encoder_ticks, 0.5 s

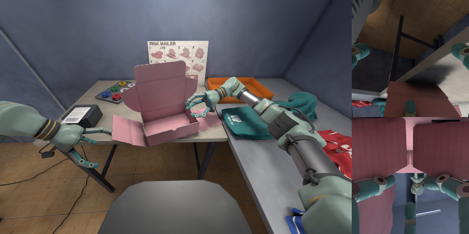R joints 77 31 -71 59 -68 103 4, 554 -77 942, -31 89 -33, -87 -13 47, 47, tips 0 -33 145, 24 17 144, -29 16 145. L joints 62 83 -55 128 -100 81 79, 383 294 893, 21 -48 -85, 55 78 -30, 124, tips 0 70 147, 60 -35 147, -61 -35 147. Torso joints 251. Base. Camera 108 -1 1294, 74 -2 -67, -2 -100 0
2919,2403,1239,2720,1278,3222,2088,47,0,-33,145,24,17,144,-29,16,145,2750,2988,1424,3502,915,2970,2941,124,0,70,147,60,-35,147,-61,-35,147,251,0,0,2048

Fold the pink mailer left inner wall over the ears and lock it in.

2916,2402,1239,2716,1278,3222,2085,62,0,-39,146,33,19,146,-33,19,146,2751,2987,1424,3501,914,2971,2941,124,0,71,147,61,-35,147,-61,-35,147,251,0,0,2048
